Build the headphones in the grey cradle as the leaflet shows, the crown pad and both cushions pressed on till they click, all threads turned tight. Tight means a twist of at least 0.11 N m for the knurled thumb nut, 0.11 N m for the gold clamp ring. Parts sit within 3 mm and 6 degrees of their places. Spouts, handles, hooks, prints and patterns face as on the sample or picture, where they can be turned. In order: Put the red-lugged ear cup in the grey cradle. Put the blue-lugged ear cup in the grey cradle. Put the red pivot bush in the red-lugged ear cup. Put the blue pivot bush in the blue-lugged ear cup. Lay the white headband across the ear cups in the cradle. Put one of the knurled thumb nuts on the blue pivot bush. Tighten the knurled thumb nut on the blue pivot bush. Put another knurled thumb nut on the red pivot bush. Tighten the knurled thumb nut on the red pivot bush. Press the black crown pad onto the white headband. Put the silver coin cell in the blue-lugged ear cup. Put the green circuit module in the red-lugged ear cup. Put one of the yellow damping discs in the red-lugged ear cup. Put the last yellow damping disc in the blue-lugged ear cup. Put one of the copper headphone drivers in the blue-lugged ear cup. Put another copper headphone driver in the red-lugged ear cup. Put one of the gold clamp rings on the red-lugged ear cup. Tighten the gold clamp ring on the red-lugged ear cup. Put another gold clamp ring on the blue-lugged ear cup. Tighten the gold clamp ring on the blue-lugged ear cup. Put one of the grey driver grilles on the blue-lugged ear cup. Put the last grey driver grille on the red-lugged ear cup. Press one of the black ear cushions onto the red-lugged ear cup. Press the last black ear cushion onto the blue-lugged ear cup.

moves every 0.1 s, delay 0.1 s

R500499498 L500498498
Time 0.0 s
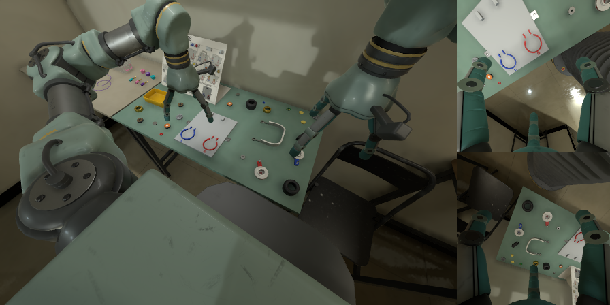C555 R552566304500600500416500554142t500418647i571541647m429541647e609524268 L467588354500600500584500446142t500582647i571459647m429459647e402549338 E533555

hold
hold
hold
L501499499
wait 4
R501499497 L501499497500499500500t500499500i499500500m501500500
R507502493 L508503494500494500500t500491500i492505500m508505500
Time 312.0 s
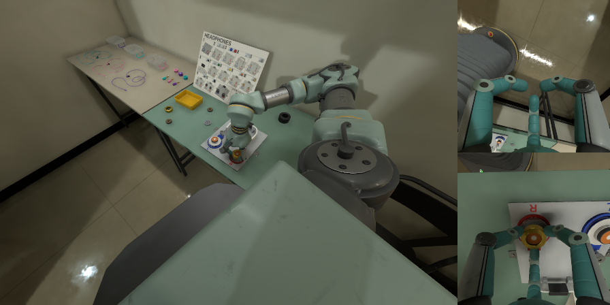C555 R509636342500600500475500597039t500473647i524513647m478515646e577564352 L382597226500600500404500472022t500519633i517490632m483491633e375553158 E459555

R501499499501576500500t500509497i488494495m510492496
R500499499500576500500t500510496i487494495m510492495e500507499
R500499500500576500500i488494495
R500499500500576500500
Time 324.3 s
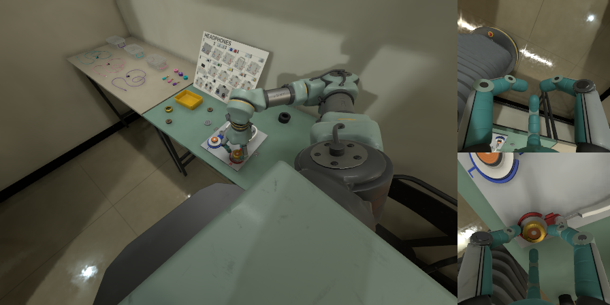C555 R509632342500600500600500504050t500467646i529517646m471516647e578568351 L382597226500600500404500472022t500519633i517490632m483491633e375553158 E459555

R501499500500430500500
R501499500500430500500
R501499499500430500500
R500499499500429500500
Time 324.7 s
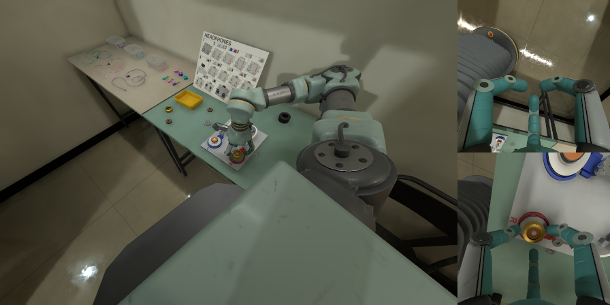C555 R509632342500600500565500576050t500467646i529517646m471516647e578565352 L382597226500600500404500472022t500519633i517490632m483491633e375553158 E459555

R500499499500429500500
R500499500500430500500
R501502500500430500500
R501506500500432500500
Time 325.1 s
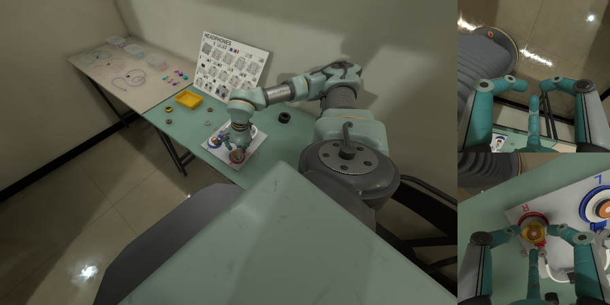C555 R509632342500600500488500599050t500467646i529517646m471516647e578563352 L382597226500600500404500472022t500519633i517490632m483491633e375553158 E459555

R501509499500441500500
R501510499500454500500
R501507499500472500500
hold
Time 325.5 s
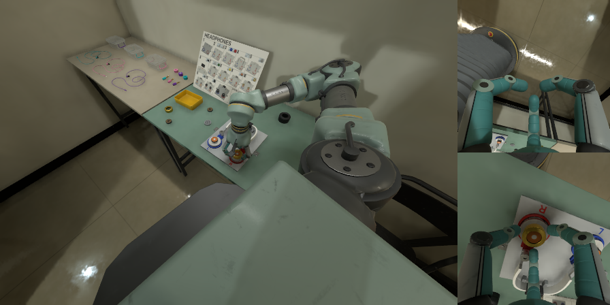C555 R509636342500600500430500571050t500467646i529517646m471516647e577562353 L382597226500600500404500472022t500519633i517490632m483491633e375553158 E459555

R501500499500496500500
hold
hold
R500499500500502500500t500503500i497498500m504498500
R500499500500505500500t500504500i496498500m505498500
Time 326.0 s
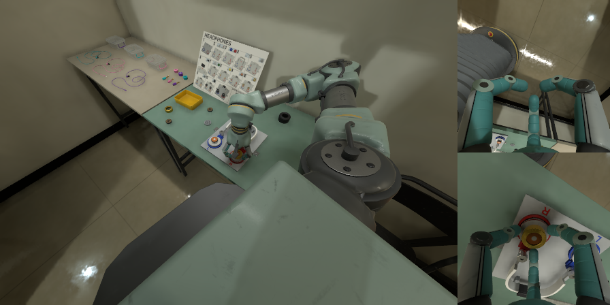C555 R509636342500600500425500566050t500467646i529517646m471516647e577562353 L382597226500600500404500472022t500519633i517490632m483491633e375553158 E459555

R500499499500511500500i496498500m505498500
R501499499500519500500t500504500i496498500m505497500
R501499499500533500500t500504500i496498500m504497500
R501499499500547500500t500504500i496498500m500499499
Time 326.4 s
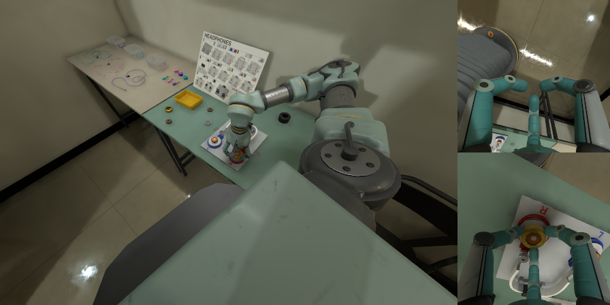C555 R509636342500600500432500574041t500471646i525515646m476515647e577562353 L382597226500600500404500472022t500519633i517490632m483491633e375553157 E459555

R501500499500560500500t500502499i497498499m504497498
R501500499500568500500t500506497i491495496m511493495
R501500499500573500500t500511495i486492493m515489493
R501500500500575500500t500512495i483491492m517488492
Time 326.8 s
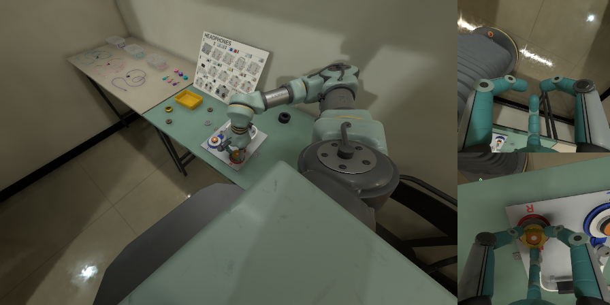C555 R509636342500600500488500599039t500473646i524514647m477515646e577565352 L382597226500600500404500472022t500519633i517490632m483491633e375553158 E459555

R500499499500575500500t500512496m516489493e499507499
R500499499500575500500i484492493
R500499499501575500500
R501500500501575500500m515490493
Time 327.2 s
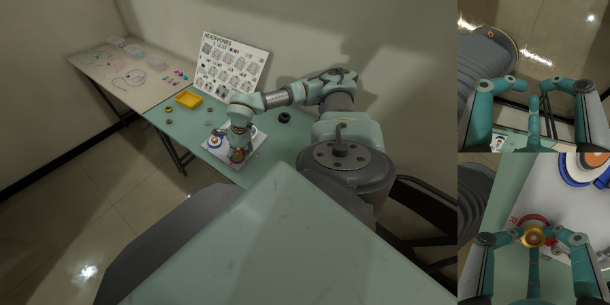C555 R509636342500600500569500573036t500473646i523513646m478513646e578567352 L382597226500600500404500472022t500519633i517490632m483491633e375553158 E459555

R501499500501570500500
R501499500500563500500
R501499500500552500500
R501499500500542500500
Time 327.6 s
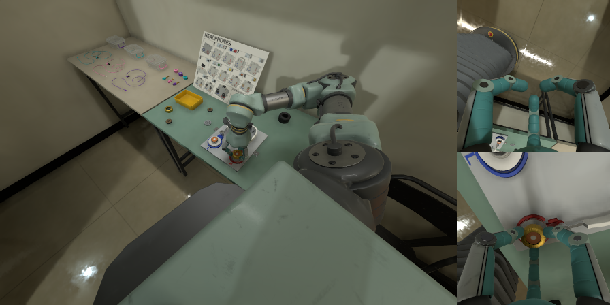C555 R509636342500600500600500498036t500473646i523513646m478513646e578570351 L382597226500600500404500472022t500519633i517490632m483491633e375553158 E459555

R501500500501532500500t500508497i490495496m510493496
R501500500501525500500
R501500499501521500500
R501501500500520500500t500510497i488495496m512491495
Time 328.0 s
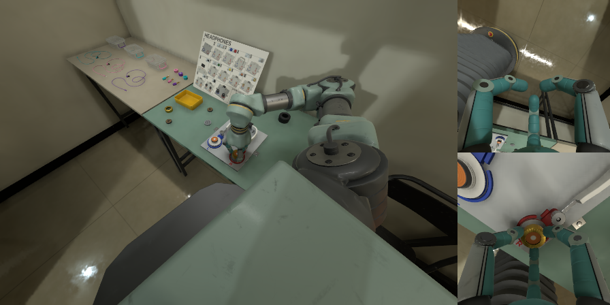C555 R509636342500600500590500456037t500473646i523512646m478514646e578572350 L382597226500600500404500472022t500519633i517490632m483491633e375553158 E459555

R501501500500521500500t500511496i485494494m513490494
R501501500500521500500t500512495i483494493m514489493
R501501500500521500500
R501501500500520500500t500512496m514488493
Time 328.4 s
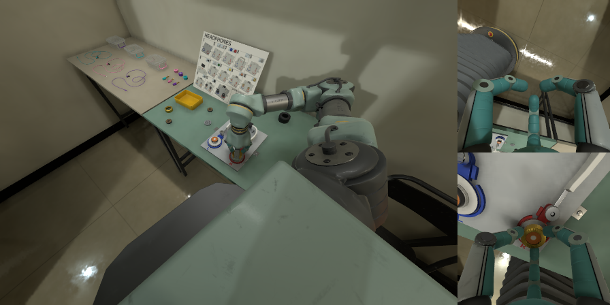C555 R509636342500600500577500436037t500473646i524512646m479514646e579573350 L382597226500600500404500472022t500519633i517490632m483491633e375553158 E459555

R501501500500516500500
R501501500500512500500
R501501500500509500500
R501499500500498500500i482496493m512486493
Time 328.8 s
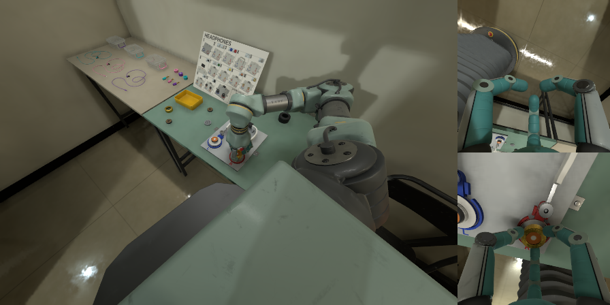C555 R509637342500600500563500422037t500473646i524512646m479515646e579574350 L382597226500600500404500472022t500519633i517490632m483491633e375553158 E459555

R501499500500496500500
hold
hold
Ri482496493m512485493
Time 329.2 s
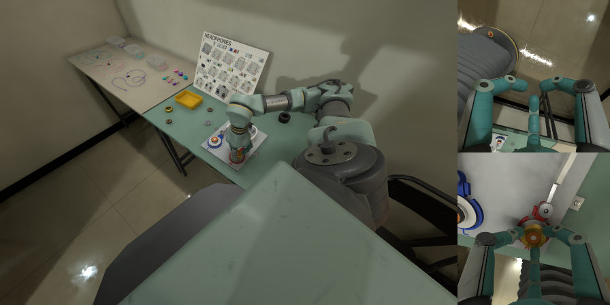C555 R509636342500600500564500423037t500473646i524512646m479515646e578574350 L382597226500600500404500472022t500519633i517490632m483491633e375553158 E459555

R501500500500502500500
R501500500500507501500
R501500500500512501500
R501499500500517501500
R501499500500496500500i481497493m511484493
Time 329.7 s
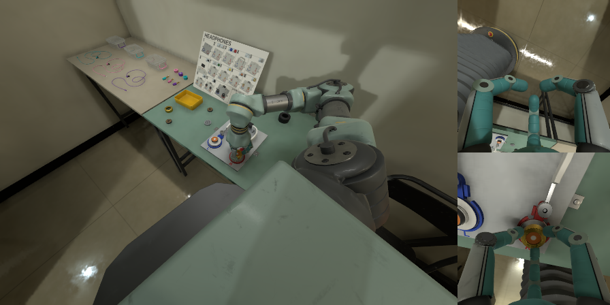C555 R509636342500600500560500420037t500473646i524512646m479515646e579574349 L382597226500600500404500472022t500519633i517490632m483491633e375553158 E459555

hold
Ri482499494m511481493
hold
hold
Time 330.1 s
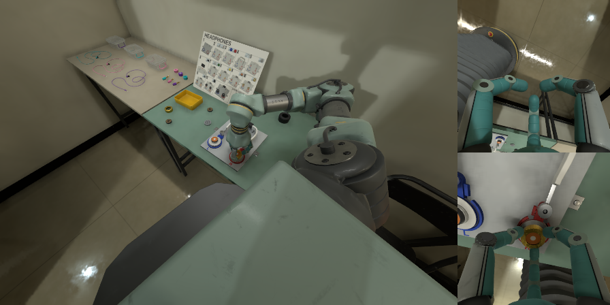C555 R509636342500600500563500423037t500473646i522513646m478514646e579574349 L382597226500600500404500472022t500519633i517490632m483491633e375553158 E459555

Rt500506498i492498498m507492497
Rt500501500i500499500m501500500
Rt500498500i501501500m499501500
R500500499501501500500t500497500i502502500m498501500
Rt500496500i503502500m497501500
Ri503502500m497501500
R501499499
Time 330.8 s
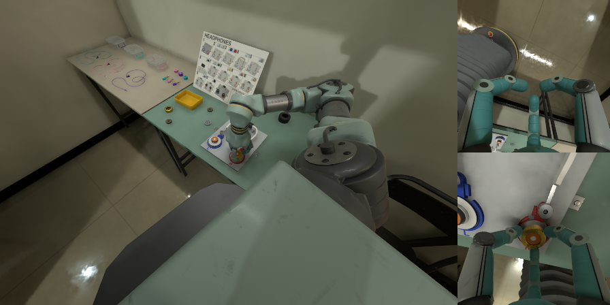C555 R509636342500600500563500422043t500469646i525514646m475516647e579574349 L382597226500600500404500472022t500519633i517490632m483491633e375553158 E459555

R501497499t500498500i504502500m496501500
R501489499t500498500
R500478500500499500500t500498500
R498463502500493500500i502501500
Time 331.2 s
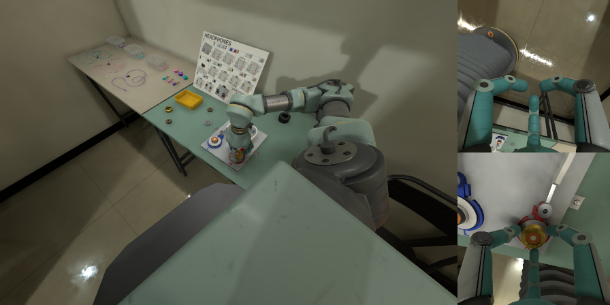C555 R509636342500600500563500422050t500467647i528516646m471517647e579574349 L382597226500600500404500472022t500519633i517490632m483491633e375553158 E459555

R493452505500486500500t500499500
R480452514500477500500
R465460523500471499500
R451477533500465499500
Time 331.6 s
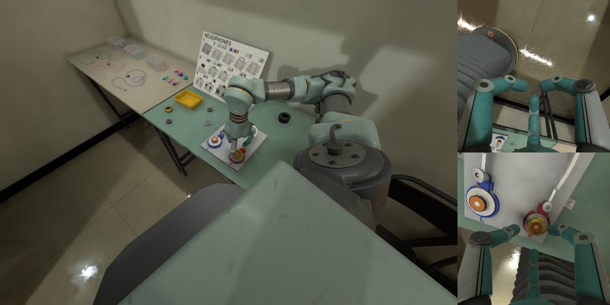C555 R506622344500600501573501431053t500465647i530517646m470517647e576568352 L382597226500600500404500472022t500519633i517490632m483491633e375553158 E459555

R442491539500462500500
R438501542500460500500
R438505542500459500500
R441506540500460500500
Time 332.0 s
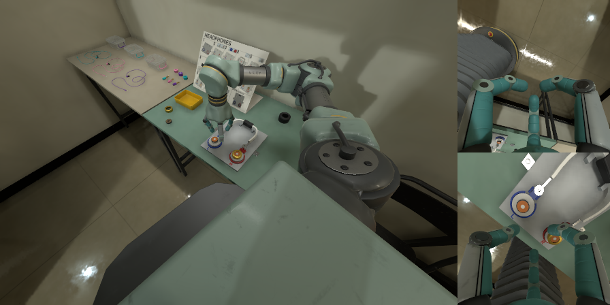C555 R488617356500600500595500467053t500465647i530517646m470517647e558565359 L382597226500600500404500472022t500519633i517490632m483491633e375553158 E459555

R446506537501462501500
R457505529501466501500
R470503521501471501500
R484501512501481501500
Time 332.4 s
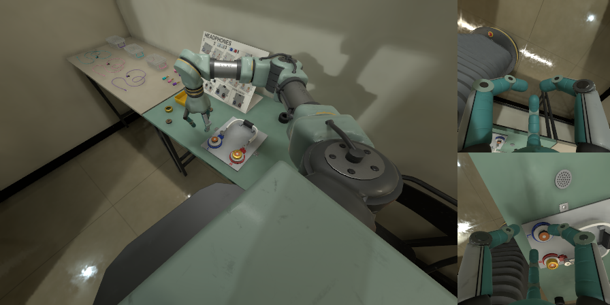C555 R469619369501600500599499512054t500465647i530517646m470517647e539563361 L383597226500600500404500472022t500519633i517490632m483491633e375553157 E459555

hold
hold
hold
R501499500500500500500
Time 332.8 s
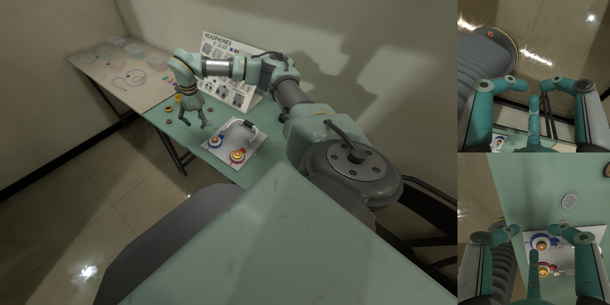C555 R465620372500600500596500528054t500465647i530517646m470517647e535562362 L383597226500600500404500472022t500519633i517490632m483491633e375553157 E459555

hold
hold
R501499499
B505500500
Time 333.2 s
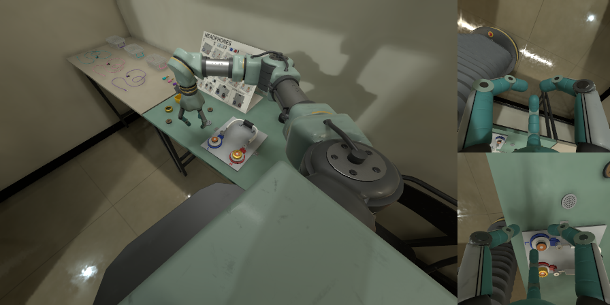C555 R465620372500600500596500528054t500465647i530517646m470517647e534562362 L383597226500600500404500472022t500519633i517490632m483491633e375553157 E459555

B514500500
B525499500
B534499501
B542499501
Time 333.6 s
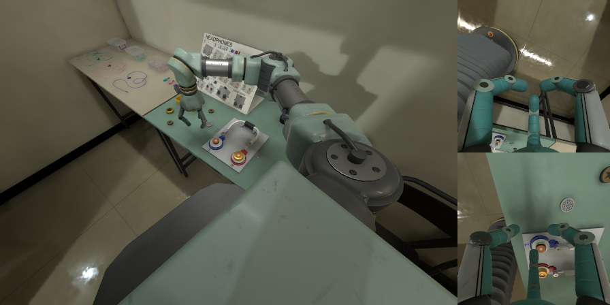C555 R464619373500600501596500528054t500465647i530517646m470517647e533562363 L382597226500600500404500472022t500519633i517490632m483491633e374553159 E459555

B548499501
B552499501
B554499501
B553499501
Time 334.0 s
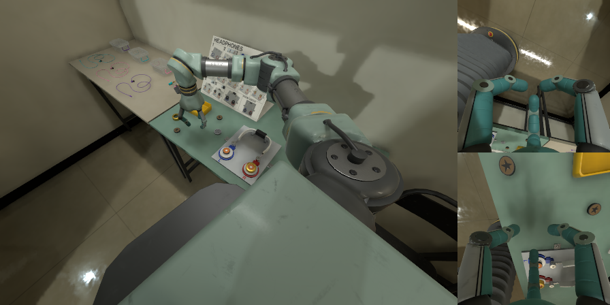C555 R464620372500600500596500528054t500465647i530517646m470517647e534562362 L382597226500600500404500472022t500519633i517490632m483491633e375553158 E459555

B551498501
B546499501
B539499501
B530499500
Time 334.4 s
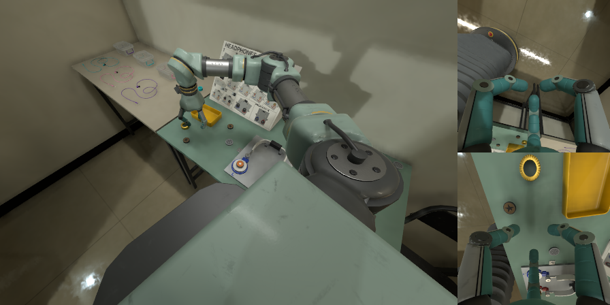C555 R465620372500600500596500528054t500465647i530517646m470517647e535562361 L383597225500600500404500472022t500519633i517490632m483491633e376553157 E459555

B521499500
B511500500
hold
hold
